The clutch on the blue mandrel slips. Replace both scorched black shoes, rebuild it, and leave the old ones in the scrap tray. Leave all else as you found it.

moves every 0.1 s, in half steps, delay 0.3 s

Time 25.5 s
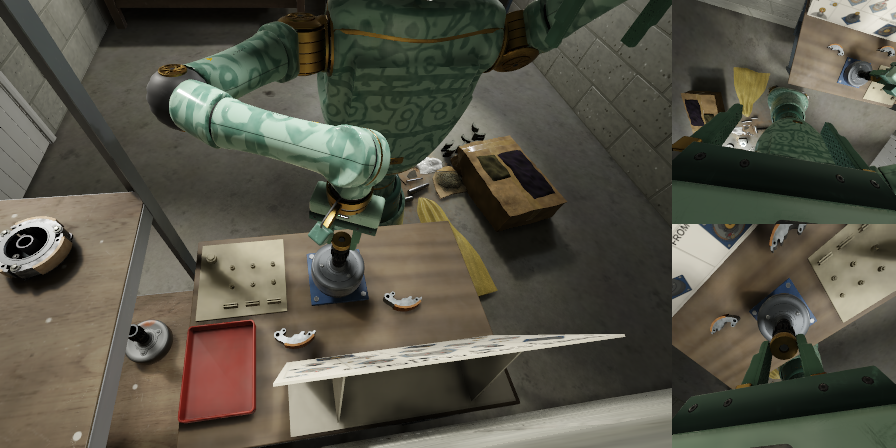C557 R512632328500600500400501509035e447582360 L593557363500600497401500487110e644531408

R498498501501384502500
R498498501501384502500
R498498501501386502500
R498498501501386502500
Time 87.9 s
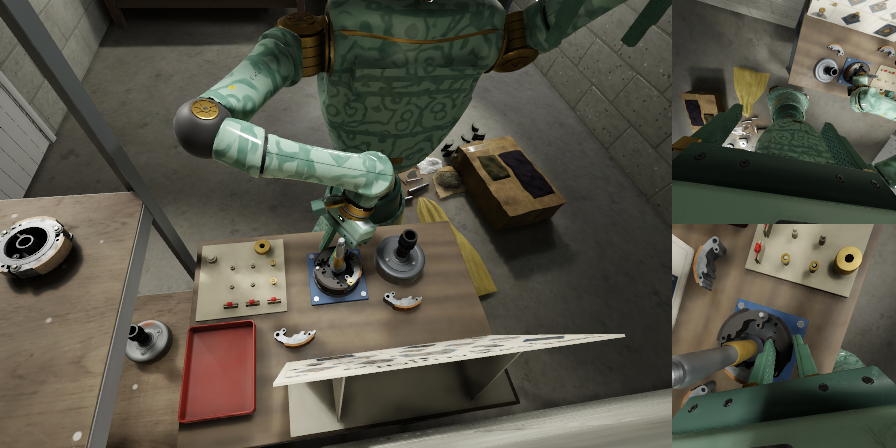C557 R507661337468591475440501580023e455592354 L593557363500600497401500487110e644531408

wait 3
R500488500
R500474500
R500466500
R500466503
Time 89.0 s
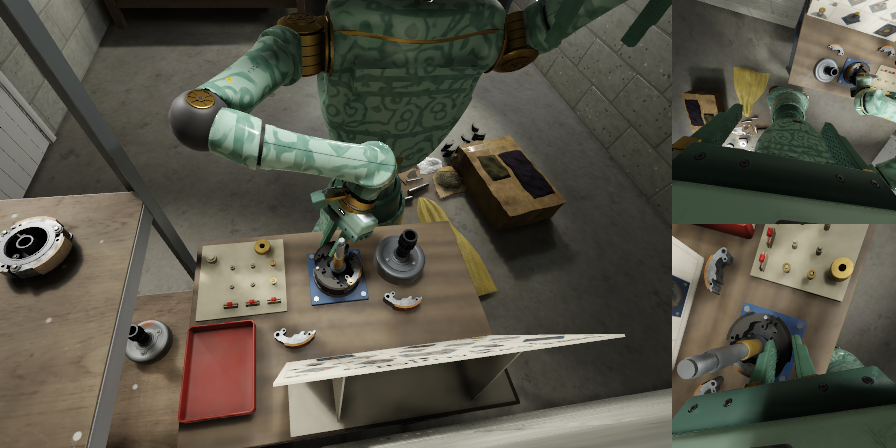C557 R506653337468591475440501580023e454587355 L593557363500600497401500487110e644531408

R437432453501518502500
R428440430501522502500
R421456415500526503500
R416476409498528501500
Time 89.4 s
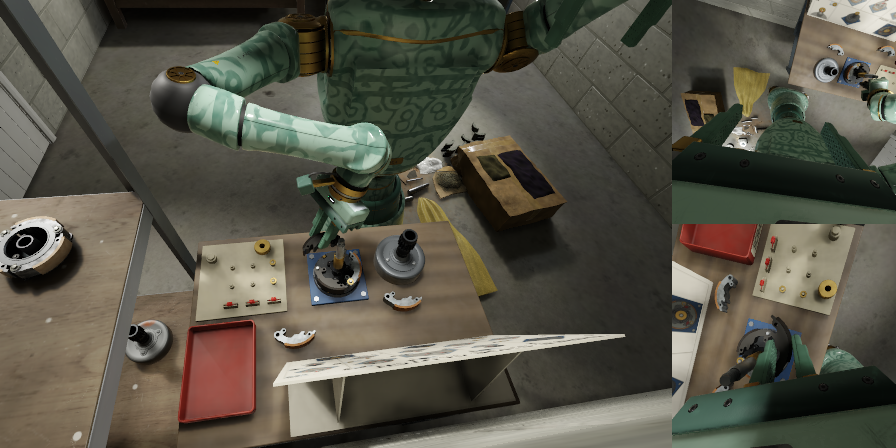C557 R498641333466591478446501584023e446581360 L593557363500600497401500487110e644531408

R413502409498528501500
R416524409498528501500
R419546414498526504500
R426560421498524504500
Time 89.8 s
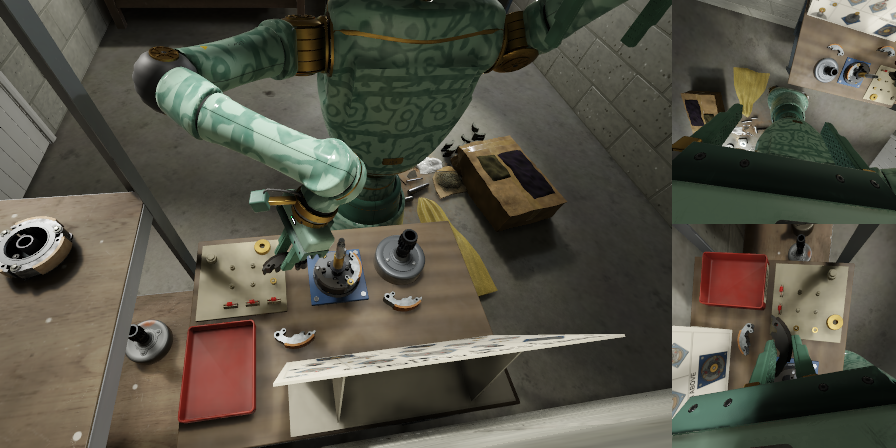C557 R481636315463592485463500593023e442579364 L593557363500600497401500487110e644531408

R435568432497520503500
R445566444498518501500
R461554460498512501500
R475540474498508501500
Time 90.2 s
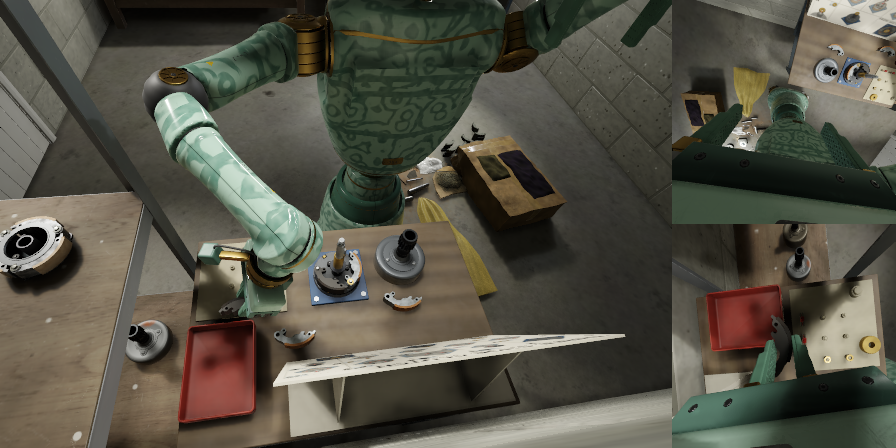C557 R466647298460591493480499598023e446586360 L593557363500600497401500487110e644531408

R487524485
R492514491498502501500
hold
R500502500
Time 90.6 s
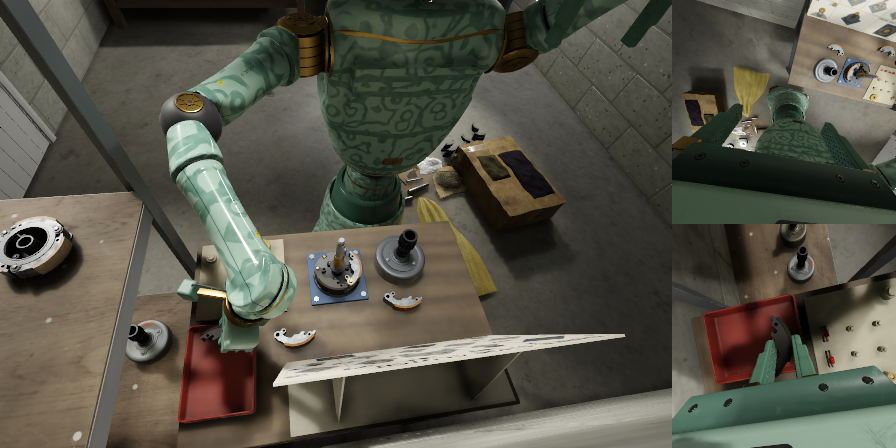C557 R460656291459591495488499599023e449592357 L593557363500600497401500487110e644531408

hold
hold
hold
R503514495
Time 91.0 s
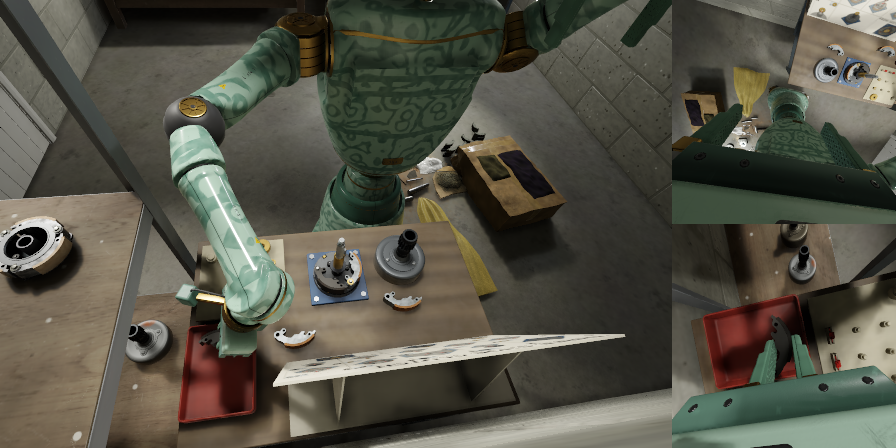C557 R459657291459591495488500599023e450593357 L593557363500600497401500487110e644531408

R505528488
R504534489
R502528496
R501520502
R500512503499500498514
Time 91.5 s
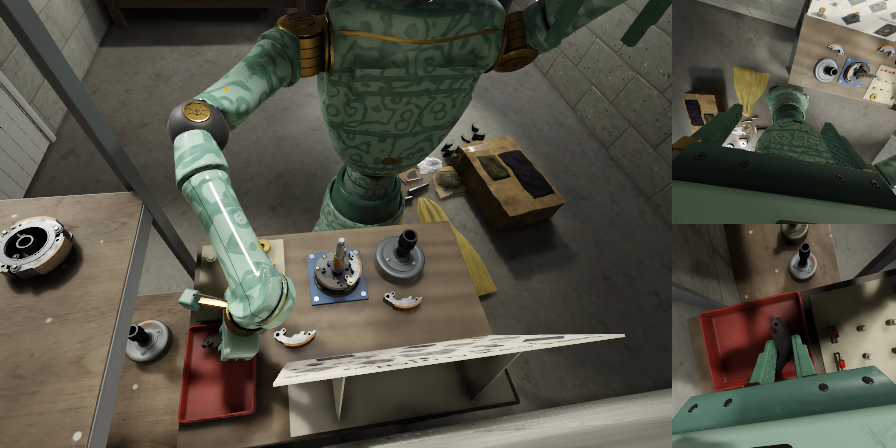C557 R460661289459591495488500599023e453596355 L593557363500600497401500487110e644531408

R500506500499500498505
hold
hold
R500498503
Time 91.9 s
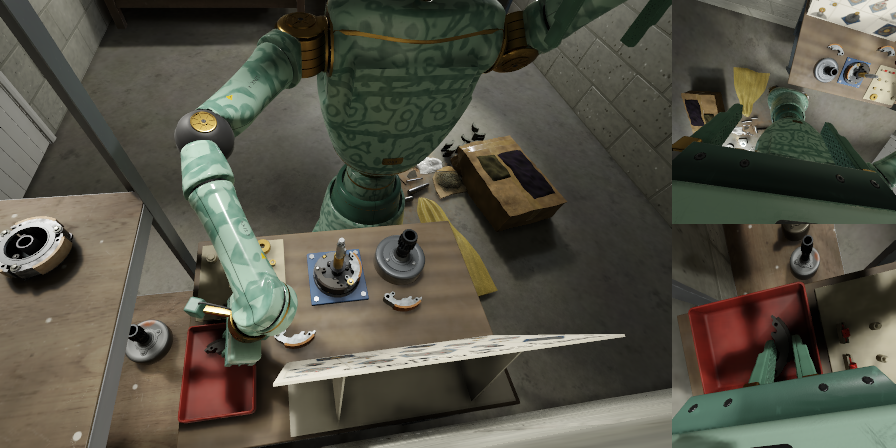C557 R460666289459591495488500599037e453598355 L593557363500600497401500487110e644531408

hold
hold
hold
hold
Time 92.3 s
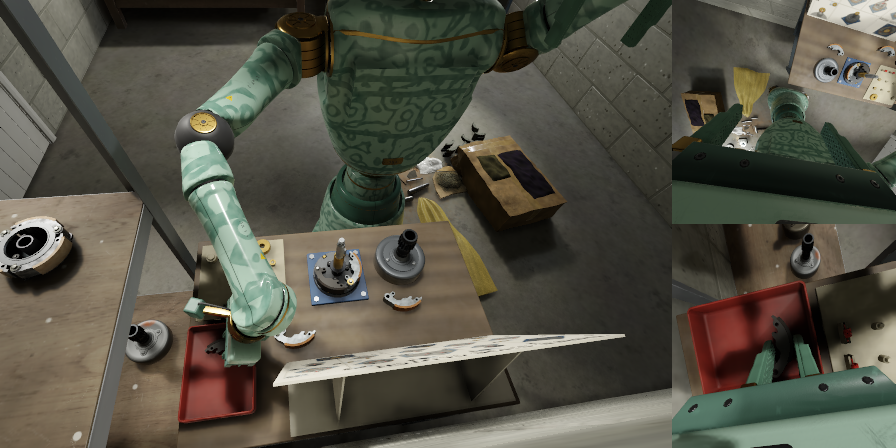C557 R460666289460591495488500599028e453598356 L593557363500600497401500487110e644531408

R500478500
R504456499500502500500
R519434497498504501500
R536422496500508503500
R553408495500512503500
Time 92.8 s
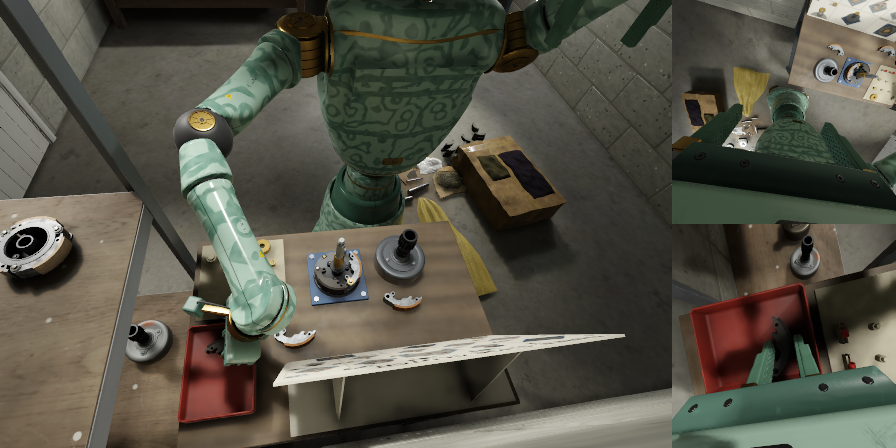C557 R460662289460591495488500599028e452596356 L593557363500600497401500487110e644531408

R566400497500516503500
R576400504501518504500
R583408511501522504500
R593424526501526504500
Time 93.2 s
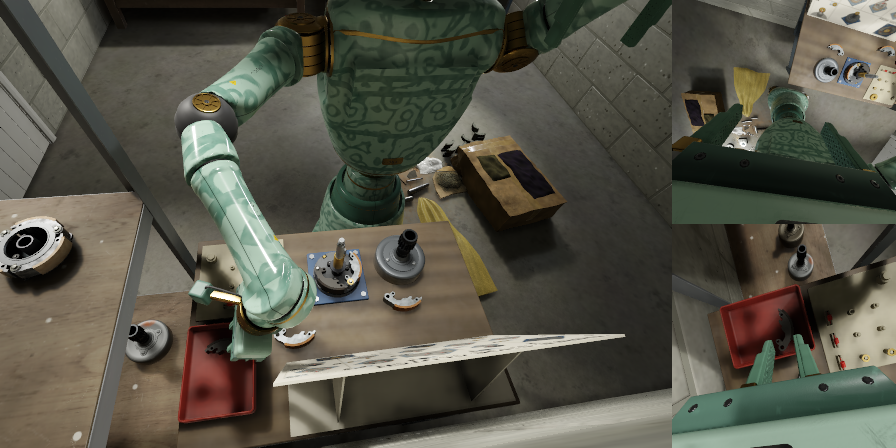C557 R470644288458591497496501600028e459586353 L593557363500600497401500487110e644531408

R596448542500530506500
R593488561501532507500
R580528574502532506500e529500494
R561564579502526506500e506522495
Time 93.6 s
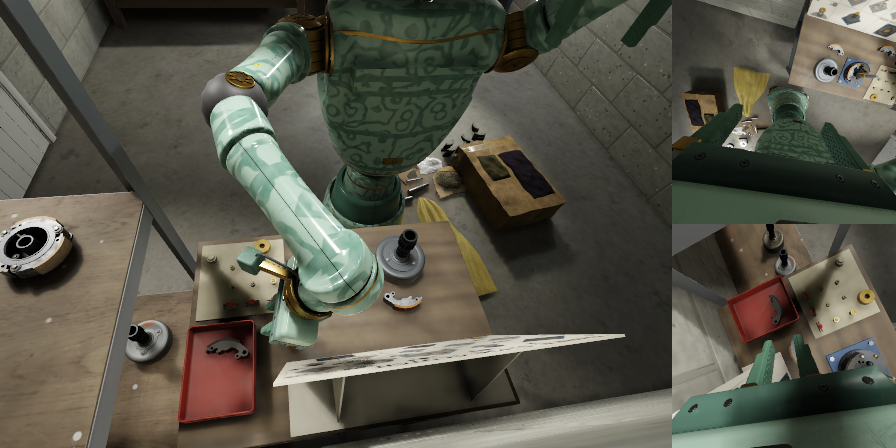C557 R488628293455589506514501599028e473576350 L593557363500600497401500487110e644531408

R547582578503522503500e496538493
R534588571503518503500e489552493
R522580560501516502500
R513562544503512500500
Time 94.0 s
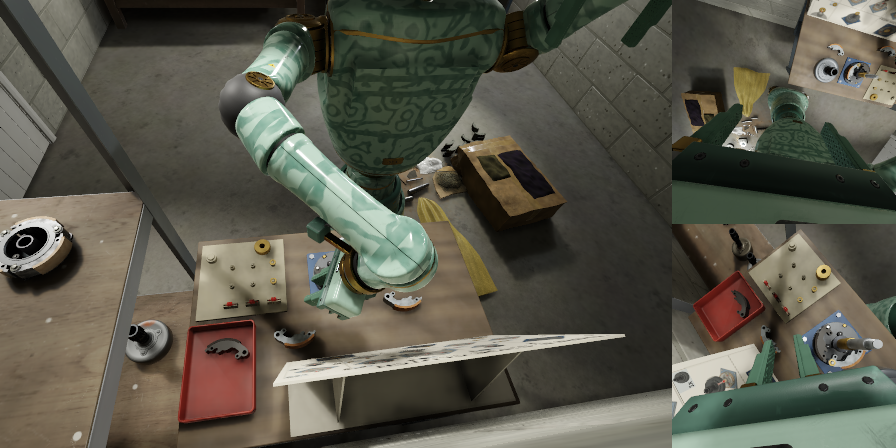C557 R502638308453587515532501595028e476579349 L593557363500600497401500487110e644531408

R507542530
R505524519500502500500
R503516510500502500500
R501508504
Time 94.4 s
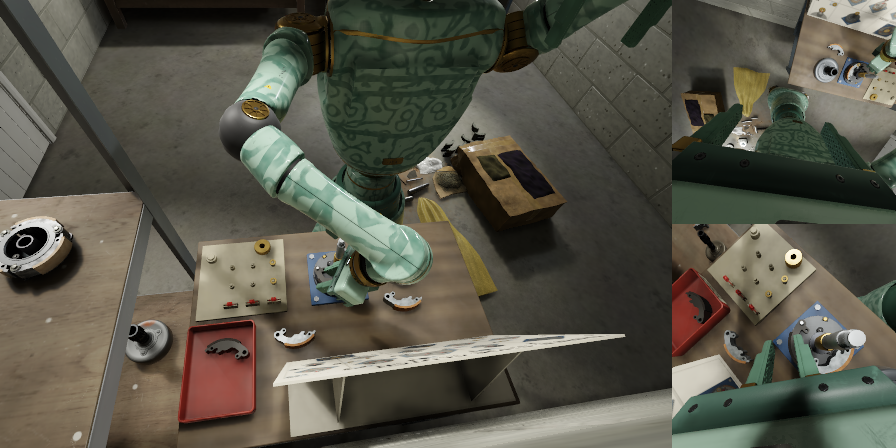C557 R505651318454586521540500592028e474588348 L593557363500600497401500487110e644531408

hold
hold
hold
hold
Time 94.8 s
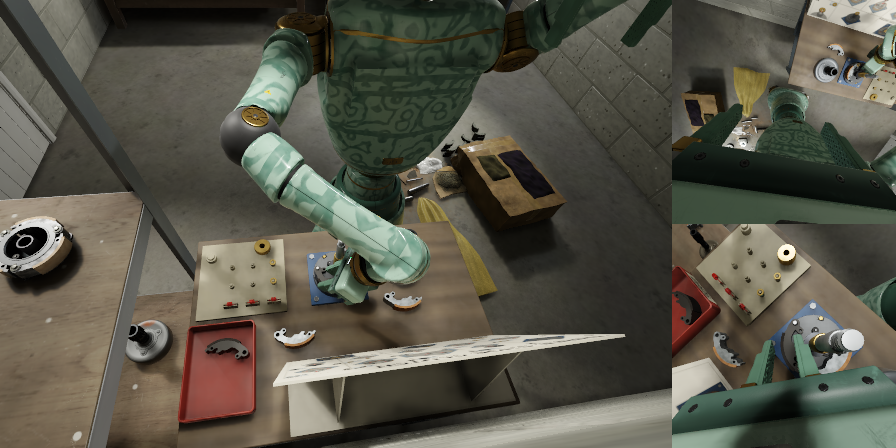C557 R506654319454586521541500591028e474590348 L593557363500600497401500487110e644531408

R501508504499502498500
R502516506
R501522504
R500520503499500498500
R500516503
R500512503
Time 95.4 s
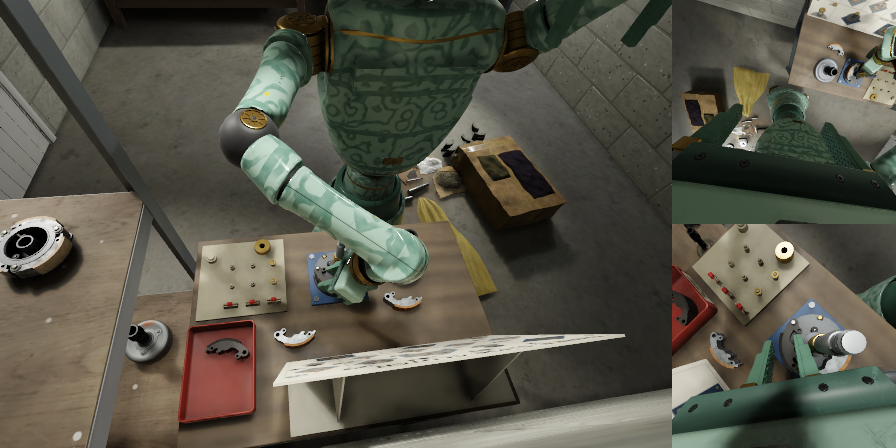C557 R506656320454586521542500591027e473592348 L593557363500600497401500487110e644531408

hold
hold
R501500502500500500473
hold
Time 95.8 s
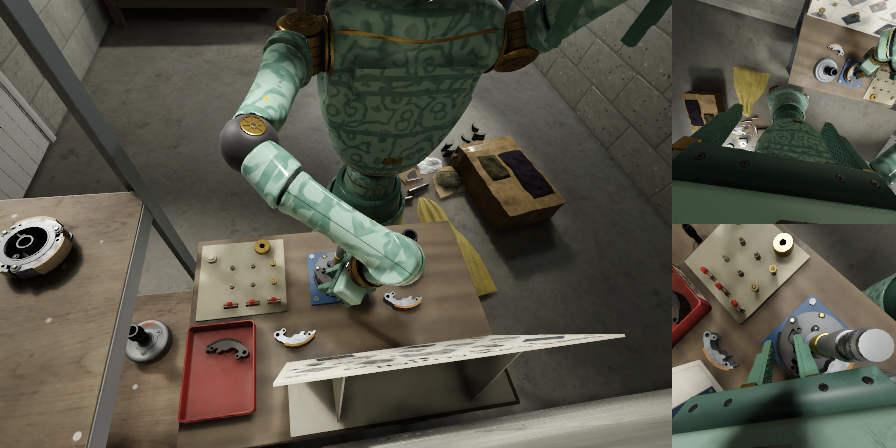C557 R506659320455587521542500591027e473594348 L593557363500600497401500487110e644531408

hold
R498500501
hold
hold
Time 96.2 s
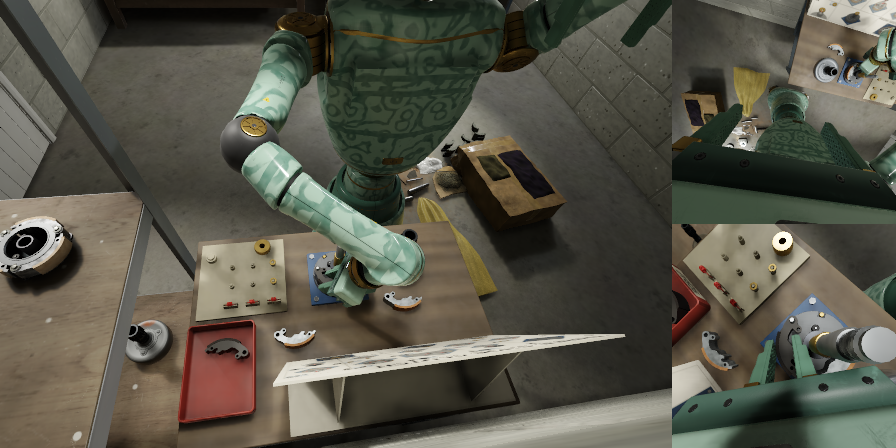C557 R506659320455587521542500591023e473594348 L593557363500600497401500487110e644531408

R500486500
R500474500
R501464502
R500464500
R496464493
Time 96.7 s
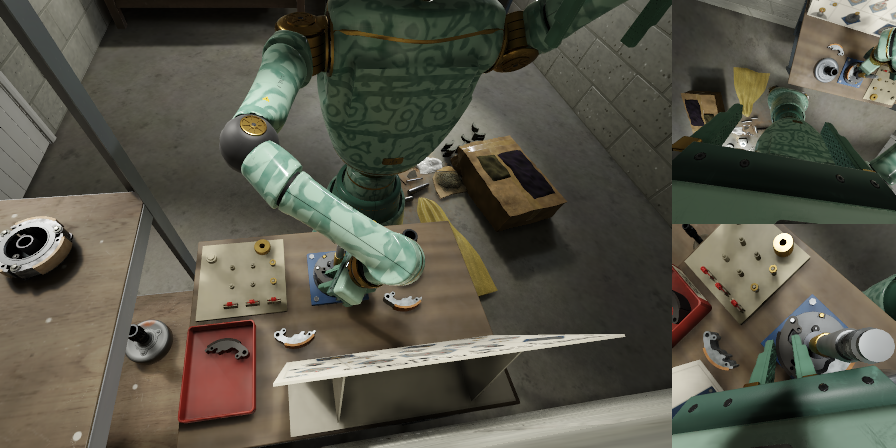C557 R506657320455587521542500591023e473592348 L593557363500600497401500487110e644531408

R489464481500498500500
R465464461501482502500
R440464444501464502500
R417468429500446500500
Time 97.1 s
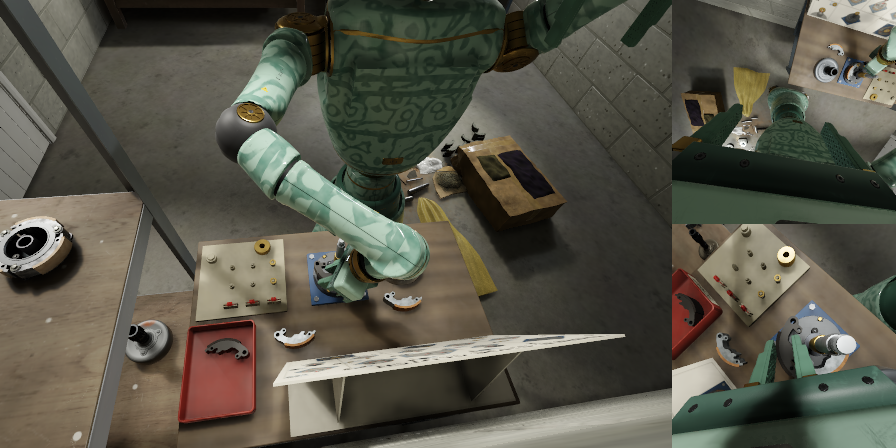C557 R505650318455587520541500591023e473588348 L593557363500600497401500487110e644531408

R405476421500434500500
R399488417500428500500
R401496413500424503500
R407510411498424501500
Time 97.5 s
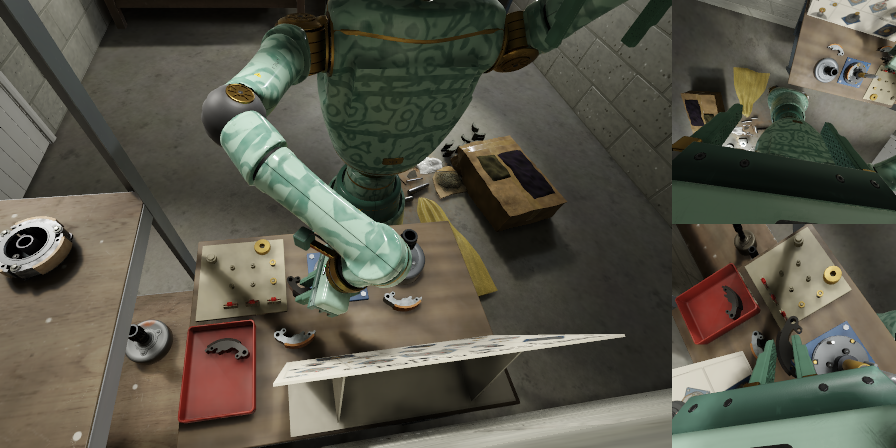C557 R490644304451587504508500600023e466581351 L593557363500600497401500487110e644531408

R414522410498428501500
R424536415500436500500
R440544425498444501500
R460542443497458500500
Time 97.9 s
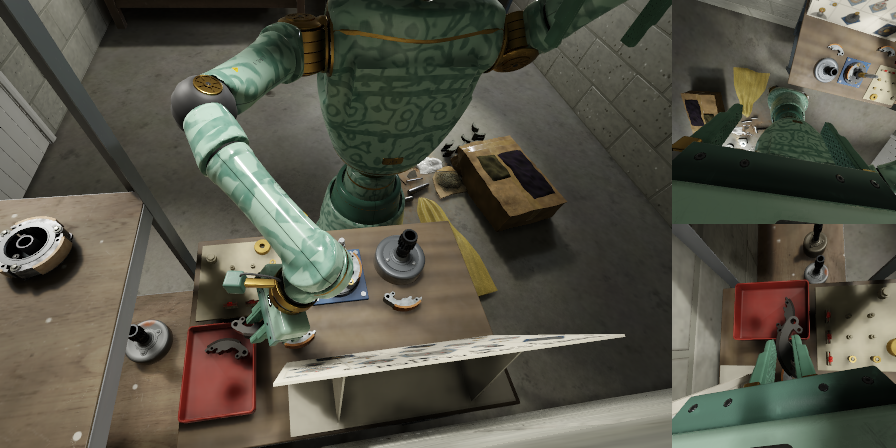C557 R471646285455587479457500590022e455584355 L593557363500600497401500487110e644531408

R476532462497472500500
R488520479499484498500
R495512488500492500500
R498504494
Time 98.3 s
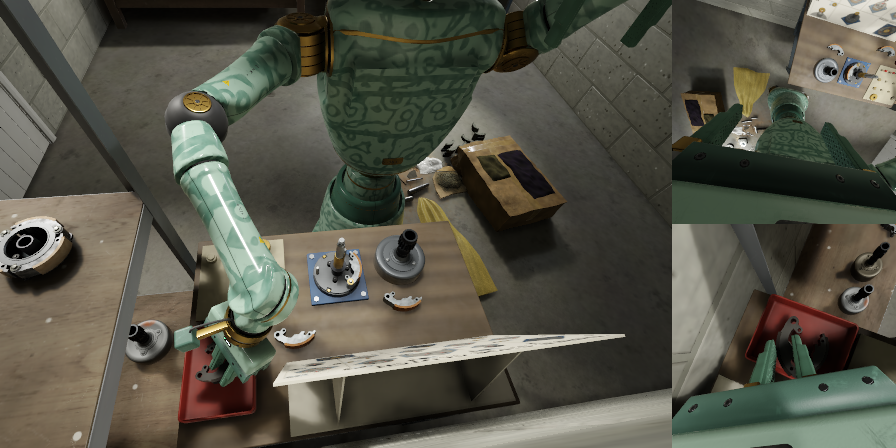C557 R461654273463586466432500573022e452591356 L593557363500600497401500487110e644531408

hold
hold
hold
hold
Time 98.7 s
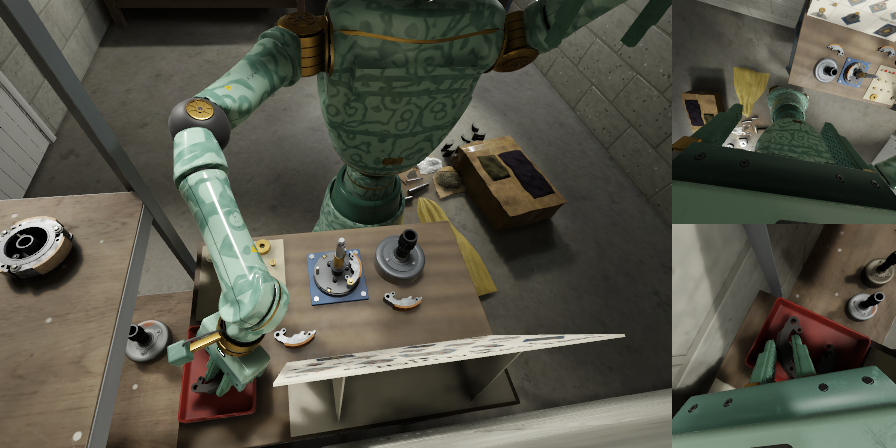C557 R460656271465586464429500571022e452593356 L593557363500600497401500487110e644531408

R501516502497496500500
R500534500497494500500
R500540500
R500530500500498500500
R501520502
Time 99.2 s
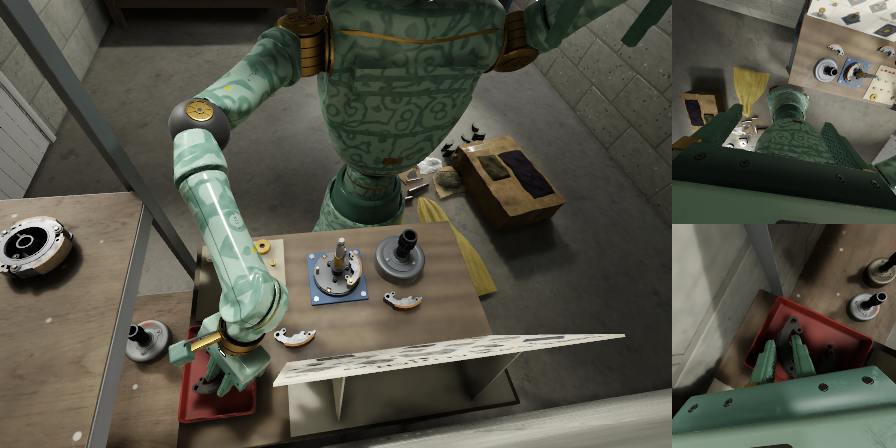C557 R460660271465586463428501569022e452595356 L593557363500600497401500487110e644531408

R501512502500500500515
R500504500500500500506
hold
hold
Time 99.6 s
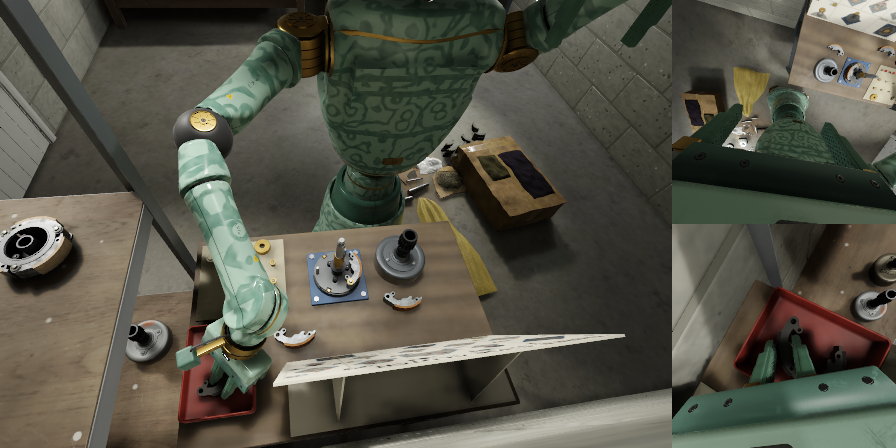C557 R460665271466586463427501569038e453597356 L593557363500600497401500487110e644531408

hold
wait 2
R501478502
R504458507500504500500
R520446530499516498500
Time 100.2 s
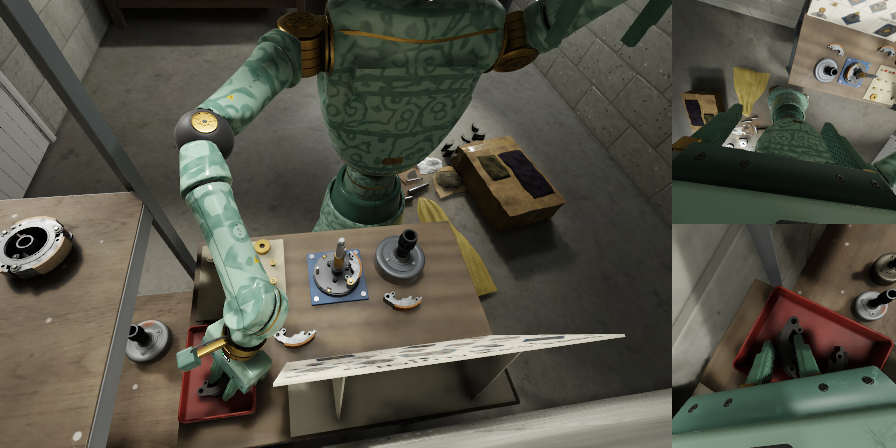C557 R460665270466586463427501569028e453598356 L593557363500600497401500487110e644531408

R541452555496528498500
R569468567495542497500
R591490567493552495500
R599508558495552497500
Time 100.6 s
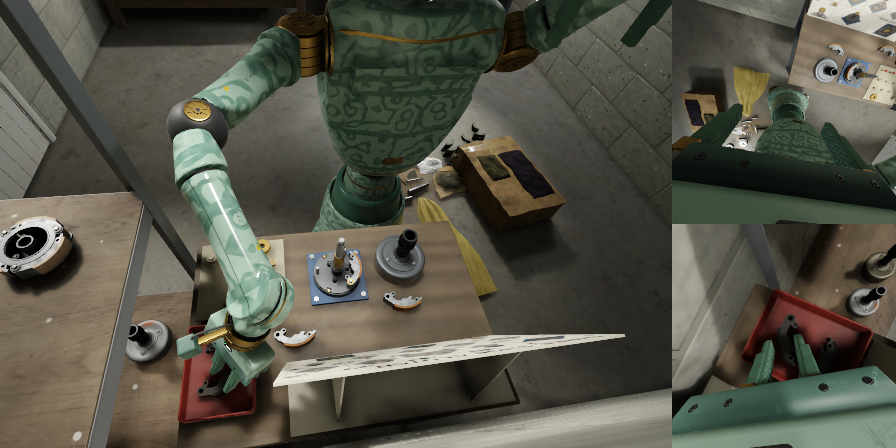C557 R465656276463586465434502576028e450592357 L593557363500600497401500487110e644531408

R592516548496548498500
R574516535496536498500
R551514523496524498500
R529510512499514498500
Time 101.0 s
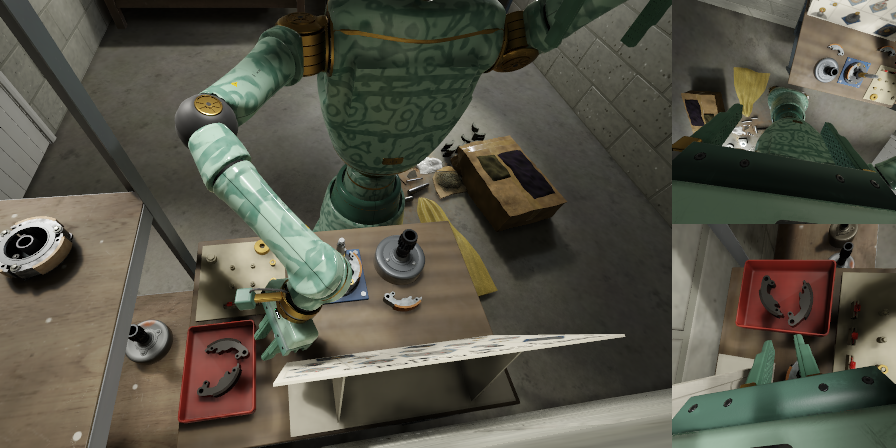C557 R483656288455586476465507593028e460590352 L593557363500600497401500487110e644531408

R518506509500508500500
R508502504500504500500
hold
hold
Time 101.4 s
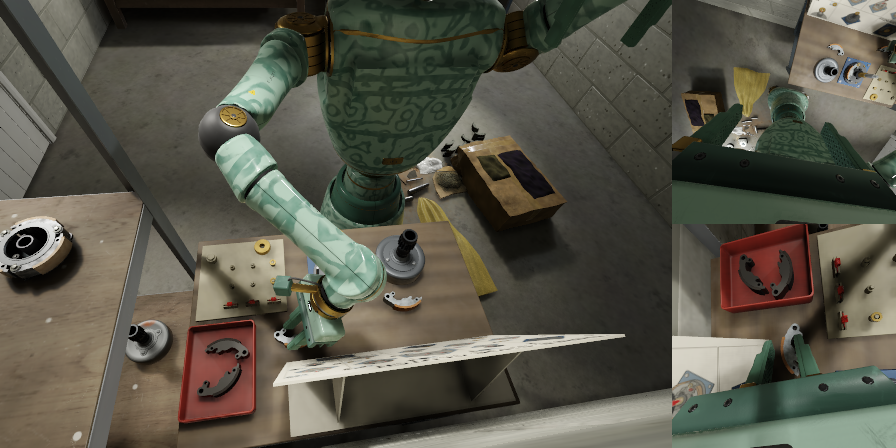C557 R490658291452586481476509597028e466591350 L593557363500600497401500487110e644531408

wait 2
R500512500
R502526499
R503530500
R503526500
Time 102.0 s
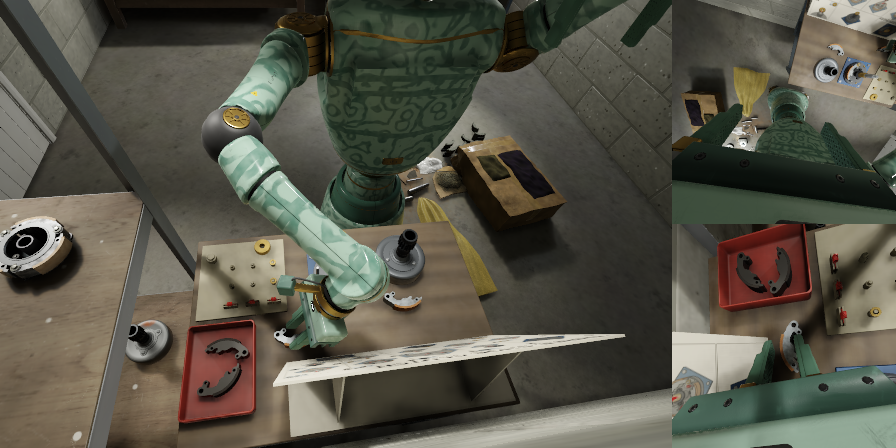C557 R491659292452586481477509597028e466592350 L593557363500600497401500487110e644531408

R500518500
R498512501
hold
hold
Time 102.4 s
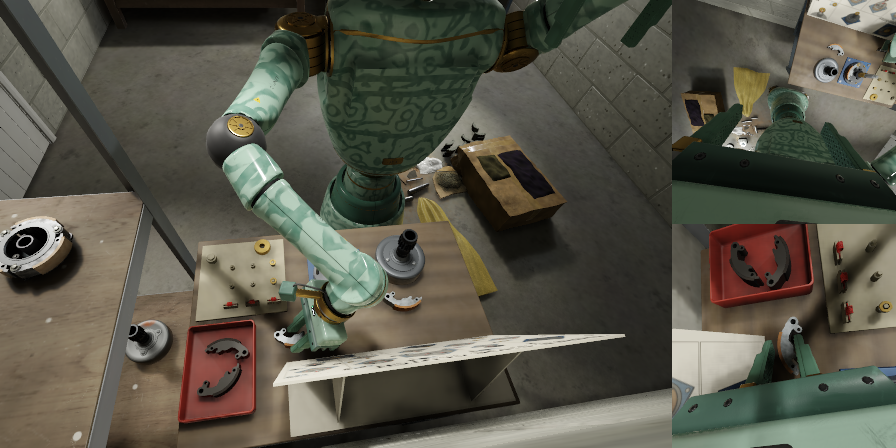C557 R491665291452586481477509597028e468596349 L593557363500600497401500487110e644531408

hold
R500500500500500500471
hold
hold
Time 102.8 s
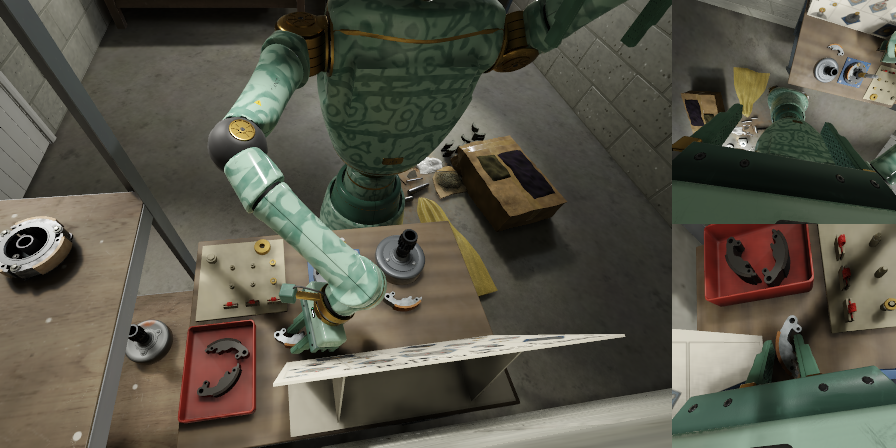C557 R491666291452586481477509597028e468596350 L593557363500600497401500487110e644531408

hold
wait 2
R500478506500496500500
R498458510500488500500
R495450522502462499500
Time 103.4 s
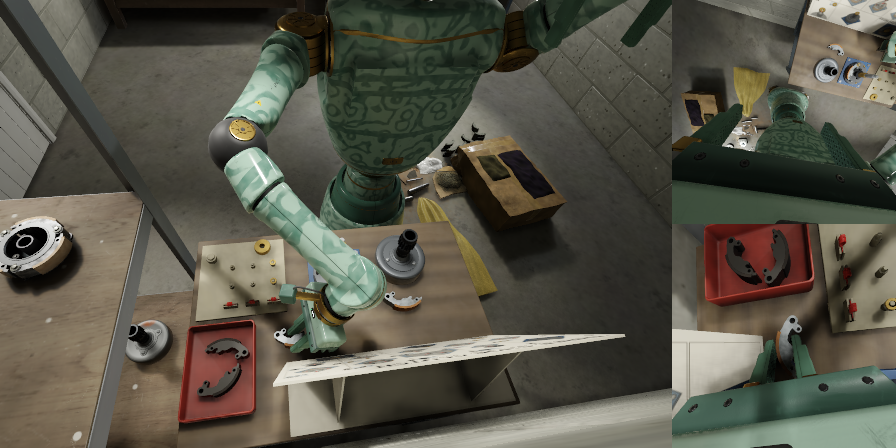C557 R491666291452586481477509597023e468596349 L593557363500600497401500487110e644531408

R489460540503434500500
R486464551503414500500
R485464557504406502500
R486464558504404502500
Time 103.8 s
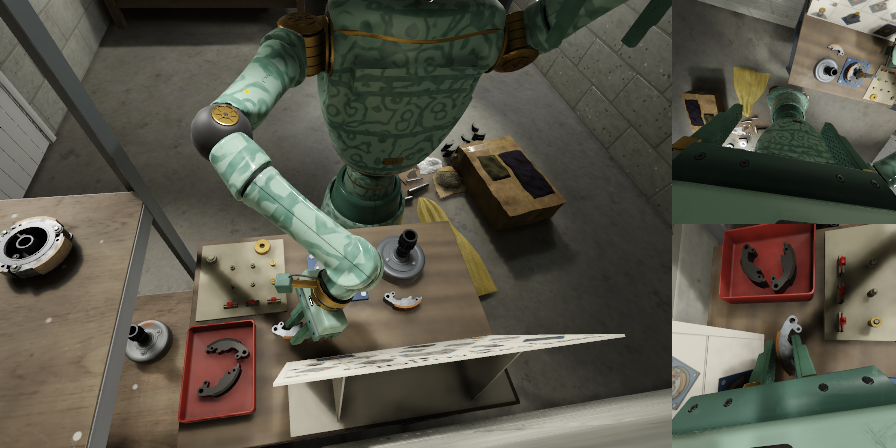C557 R490658296459586470453508588023e457590354 L593557363500600497401500487110e644531408

R486464558504402502500
R486466558504402502500
R486466558501402502500e415504608
R491468557501402502500
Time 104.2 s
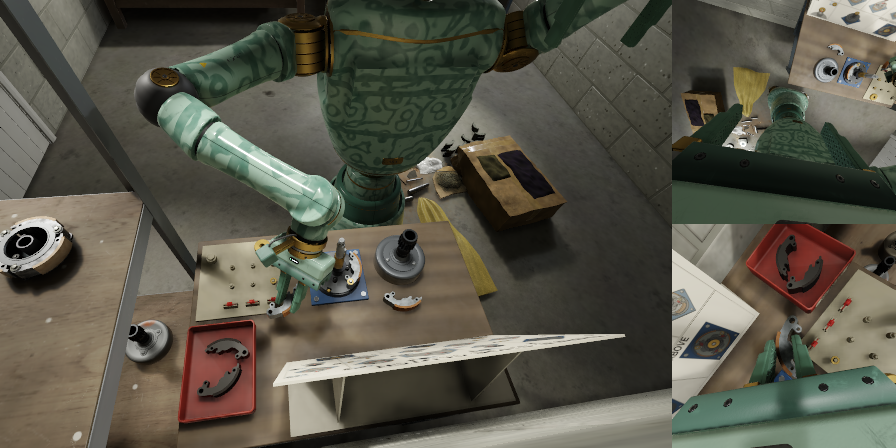C557 R487651307485586451408506538023e434586370 L593557363500600497401500487110e644531408

R497472555501402502500
R503480553501402502500
R507482549500402500500
R515486545500402500500
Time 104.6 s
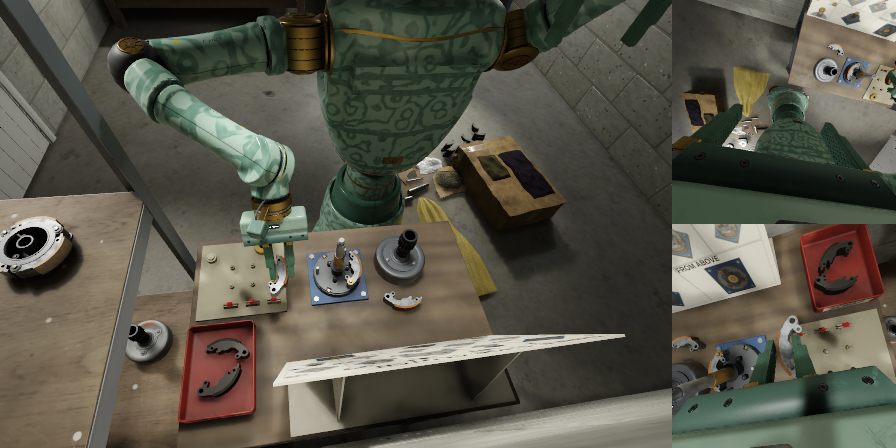C557 R485644319518586453405504470023e419588390 L593557364500600497401500487110e644531408

R522490544500402500500
R529496544500400500500
R536502540499402498500
R547510537499402498500e526482441
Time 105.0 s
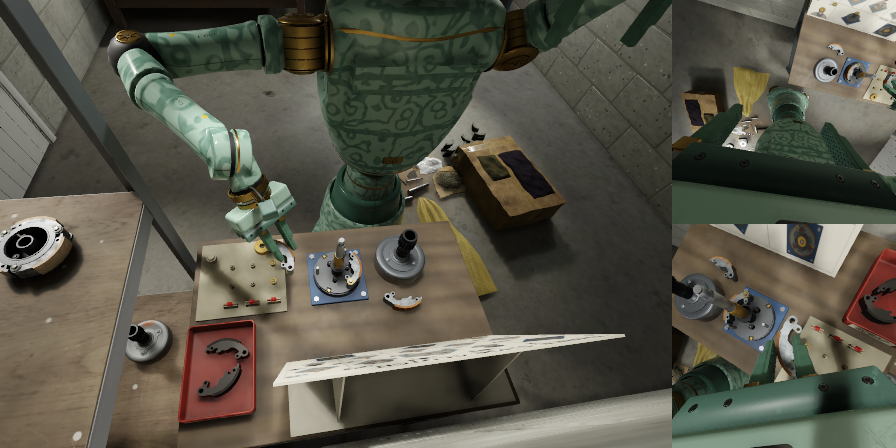C557 R488642329544586475446503416023e416590397 L593557363500600497401500487110e644531408

R554516536499402498500e541476424
R560518531499408498500
R559522524499420498500
R550526510499442498500
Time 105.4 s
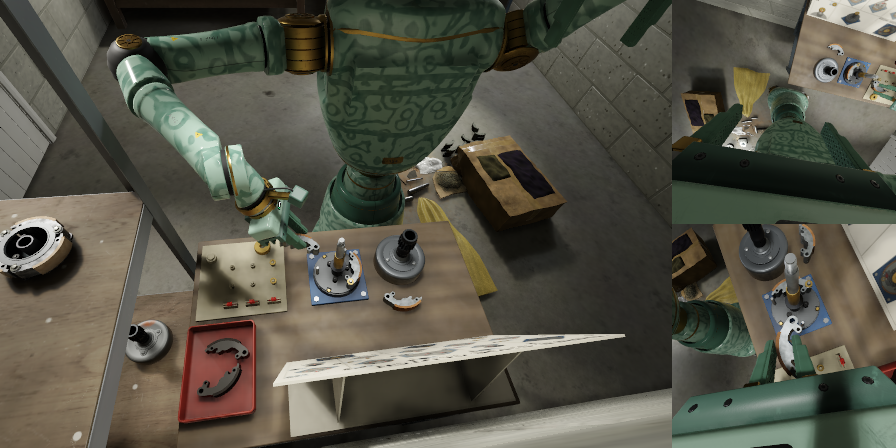C557 R497644337550586508514501401023e421587386 L593557363500600497401500487110e644531408

R536524496499468498500
R521518490500486500500
R509510492
R502504496
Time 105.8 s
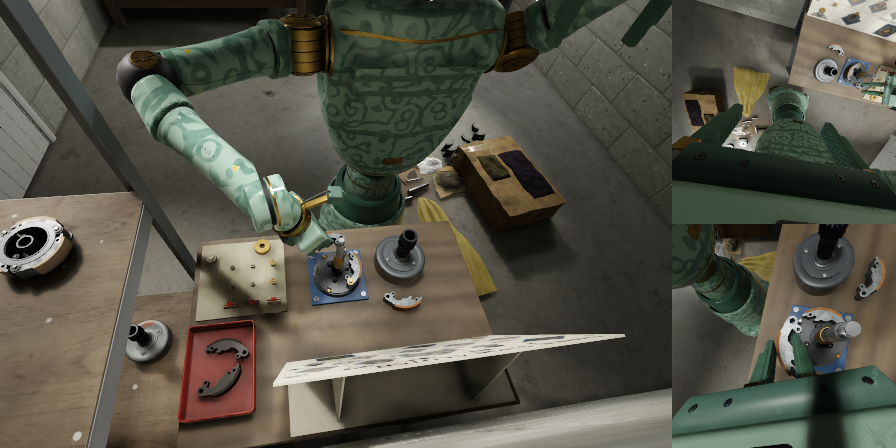C557 R507649339543586528554500416023e432586372 L593557363500600497401500487110e644531408

hold
R500498500
hold
hold
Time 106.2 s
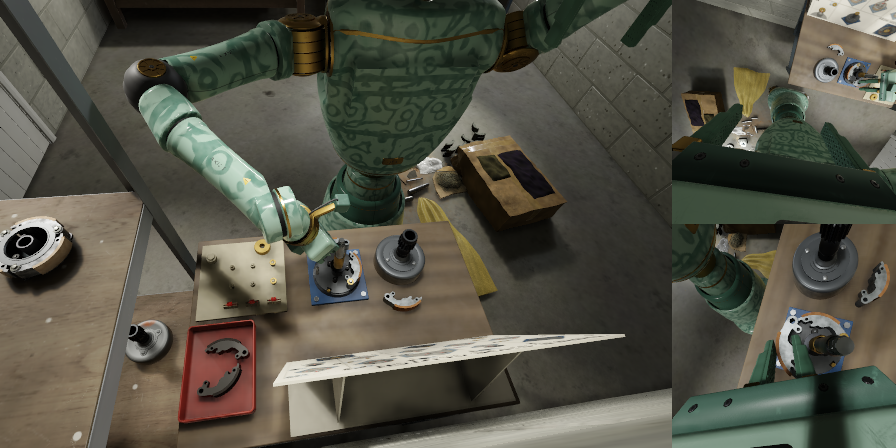C557 R508651338542586529556500417023e434586370 L593557363500600497401500487110e644531408

R500504500500500497500
R499508498
R499510498500502497500
R500508500
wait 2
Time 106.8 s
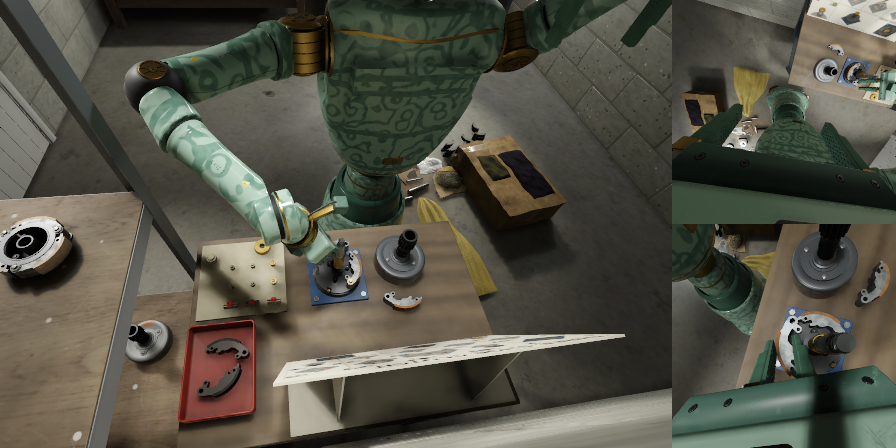C557 R508652338544585529555500417023e434587370 L593557363500600497401500487110e644531408

hold
R500512500500498500500
R500524500
R500528500500496500500
R502522499500496500500
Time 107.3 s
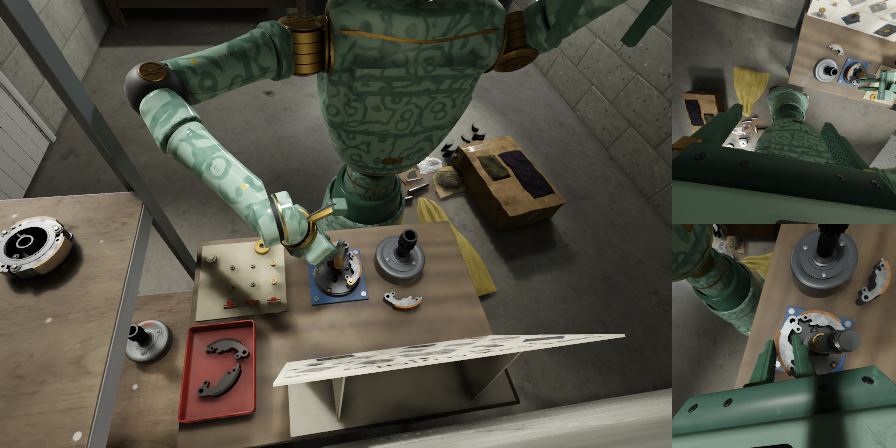C557 R508654338544585529555499417023e434588370 L593557363500600497401500487110e644531408

R502514499500494500500
R502512499500494500515
R502510499500494500503
hold
